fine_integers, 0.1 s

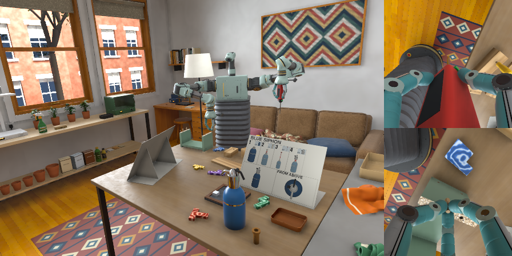R 410 -137 172, 1 1 -100, 90 -43 1, 3, tips 0 -10 146, 8 5 146, -9 5 146. L 424 390 419, 0 1 -100, 94 34 0, 38, tips 0 24 144, 18 -21 144, -30 -3 144. Base. Camera 2322 215 705, -93 -25 -26, -24 97 -7
41009,-13686,17175,26506,16823,243,345,0,-970,14585,834,482,14628,-859,482,14600,42372,38963,41869,-18045,-25656,-61,3799,0,2356,14423,1796,-2108,14445,-2963,-254,14419,0,0,0

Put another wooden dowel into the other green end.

39785,-16225,18033,26507,16822,99,0,0,-384,14261,44,56,14214,-133,68,14133,42351,38934,41981,-18045,-25657,-55,2308,0,-1246,12020,-2282,923,10351,2135,1444,10220,5,21,3
